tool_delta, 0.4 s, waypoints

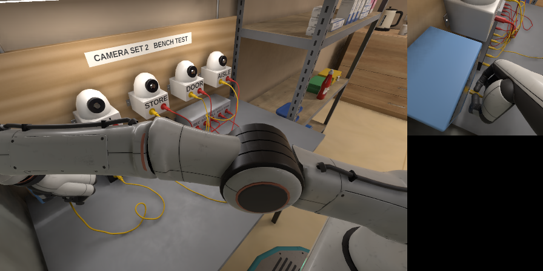R -393 468 322, -51 86 2, 65 37 66, 0, tips 23 56 153, 26 81 156, 9 64 89, -14 61 79, -31 59 72. Base. Camera 1344, 0 63 78, 100 0 0

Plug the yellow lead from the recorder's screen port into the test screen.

R505499501500500498500t505522487i505476486m500500500r500500500l500500500 B500500500
